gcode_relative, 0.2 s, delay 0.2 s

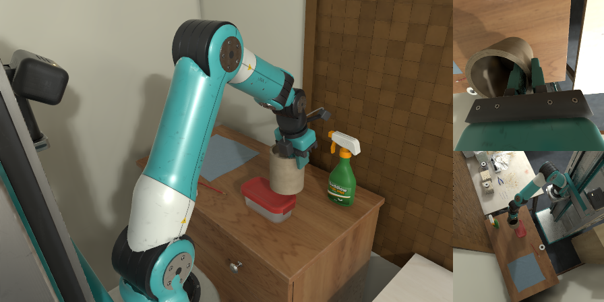R 711 -19 200, 26 0 -97, -1 -100 0, 14. Camera 71 -523 698, 54 68 -50, 76 -65 -7

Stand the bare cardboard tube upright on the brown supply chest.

G91 G1 X26.1 Y39.3 Z0.6 A0.0 B0.0 C0.0 S0.0
